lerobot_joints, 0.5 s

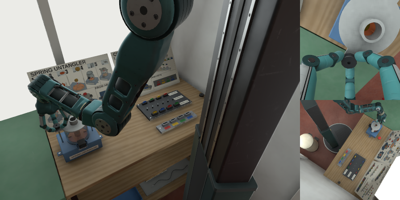R joints 27 18 87 -21 -71 -147, 471 -242 164, 0 0 -100, -51 86 0, 24, tips 0 -22 152, 16 9 151, -17 10 152. Torso joints 824. Base. Camera 107 386 759, -3 -80 -60, -100 4 0
{"j1.pos": 27.0, "j2.pos": 17.5, "j3.pos": 87.0, "j4.pos": -21.3, "j5.pos": -70.5, "j6.pos": -146.7, "grip.pos": 16, "thumb_x.pos": 0.0, "thumb_y.pos": -21.6, "thumb_z.pos": 152.0, "index_x.pos": 16.3, "index_y.pos": 9.4, "index_z.pos": 151.3, "middle_x.pos": -17.2, "middle_y.pos": 9.9, "middle_z.pos": 151.8, "t1.pos": 823.6, "forward.pos": 0.0, "left.pos": 0.0, "turn_left.pos": 0.0}

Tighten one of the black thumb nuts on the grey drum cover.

{"j1.pos": 22.9, "j2.pos": 31.2, "j3.pos": 64.2, "j4.pos": -40.1, "j5.pos": -102.7, "j6.pos": -83.0, "grip.pos": 6, "thumb_x.pos": 0.0, "thumb_y.pos": -6.4, "thumb_z.pos": 145.9, "index_x.pos": -0.6, "index_y.pos": 0.5, "index_z.pos": 142.4, "middle_x.pos": 1.7, "middle_y.pos": -1.0, "middle_z.pos": 141.9, "t1.pos": 823.6, "forward.pos": -0.2, "left.pos": 0.0, "turn_left.pos": 0.0}
